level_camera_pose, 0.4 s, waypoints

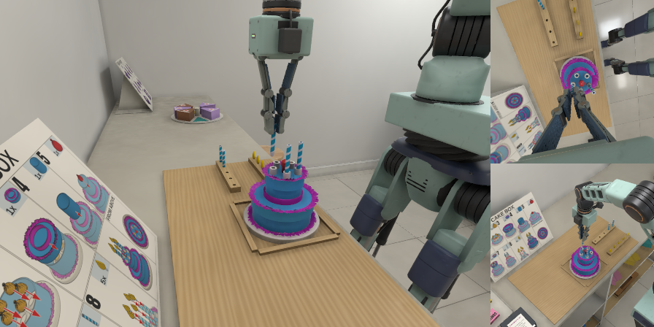R 59 148 532, 0 100 0, 95 0 30, 7. Base. Camera 383, 1 40 91, 100 -2 0
R515537383500600500595500530007 B500500500

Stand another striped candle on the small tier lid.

R515541382500600500595500530006
